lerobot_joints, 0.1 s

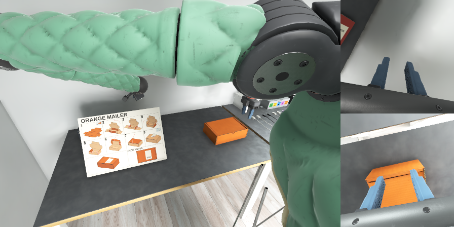R joints 74 27 -100 93 73 -73 -47, 758 -16 142, 1 0 -100, -89 -45 -1, 48. L joints 22 92 -52 115 9 -51 28, 658 722 294, 70 46 -55, 28 53 80, 30. Torso joints 865. Base. Camera -222 378 700, 85 11 -51, 13 -99 1
{"right_j1.pos": 73.9, "right_j2.pos": 26.7, "right_j3.pos": -100.5, "right_j4.pos": 92.5, "right_j5.pos": 73.3, "right_j6.pos": -72.8, "right_j7.pos": -47.2, "right_grip.pos": 44, "left_j1.pos": 22.0, "left_j2.pos": 92.2, "left_j3.pos": -52.0, "left_j4.pos": 114.8, "left_j5.pos": 9.4, "left_j6.pos": -50.7, "left_j7.pos": 27.9, "left_grip.pos": 27, "t1.pos": 864.8, "forward.pos": 0.0, "left.pos": 0.0, "turn_left.pos": 0.0}

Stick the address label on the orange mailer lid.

{"right_j1.pos": 73.9, "right_j2.pos": 26.7, "right_j3.pos": -100.5, "right_j4.pos": 92.5, "right_j5.pos": 73.3, "right_j6.pos": -72.8, "right_j7.pos": -47.2, "right_grip.pos": 44, "left_j1.pos": 20.2, "left_j2.pos": 97.1, "left_j3.pos": -55.3, "left_j4.pos": 112.1, "left_j5.pos": -3.1, "left_j6.pos": -42.1, "left_j7.pos": 35.8, "left_grip.pos": 27, "t1.pos": 864.7, "forward.pos": 0.0, "left.pos": 0.0, "turn_left.pos": 0.0}
